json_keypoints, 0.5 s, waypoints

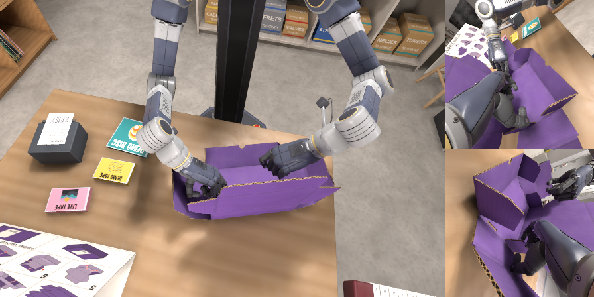R 557 -124 806, 53 3 -85, -6 100 0, 20, tips 17 22 106, 17 72 108, 6 44 76, -10 41 66, -22 39 60. L 491 80 863, 1 0 -100, -6 100 0, 26, tips 16 -18 107, 16 -76 108, 6 -43 75, -10 -40 66, -22 -39 59. Base. Camera 786 -120 1475, -50 6 -86, 3 100 5
{"right": {"points": [493.2, -127.3, 907.5, 557.8, -143.7, 805.6, 555.5, -103.4, 805.7], "thumb": [16.8, 22.3, 106.4], "index": [16.6, 71.9, 108.0], "middle": [6.0, 43.5, 75.8], "ring": [-9.8, 40.6, 66.0], "little": [-21.5, 39.2, 59.5]}, "left": {"points": [489.8, 80.0, 983.4, 489.6, 102.9, 863.3, 492.2, 56.9, 863.4], "thumb": [16.3, -18.5, 107.1], "index": [16.3, -75.7, 108.3], "middle": [6.3, -43.4, 74.5], "ring": [-9.8, -40.0, 66.2], "little": [-21.6, -39.2, 59.2]}, "base": [0.0, 0.0, 0.000]}

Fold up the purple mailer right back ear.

{"right": {"points": [494.9, -126.8, 903.2, 559.2, -144.1, 801.2, 556.7, -102.7, 801.1], "thumb": [16.5, 21.1, 106.2], "index": [16.3, 72.0, 108.0], "middle": [5.7, 44.1, 76.4], "ring": [-9.9, 40.7, 65.4], "little": [-21.2, 39.2, 59.2]}, "left": {"points": [438.0, 128.0, 996.4, 437.0, 151.5, 876.4, 439.6, 104.6, 876.4], "thumb": [16.6, -18.5, 107.5], "index": [16.4, -75.9, 108.3], "middle": [6.3, -43.4, 74.6], "ring": [-9.8, -40.0, 66.5], "little": [-21.2, -39.3, 58.9]}}
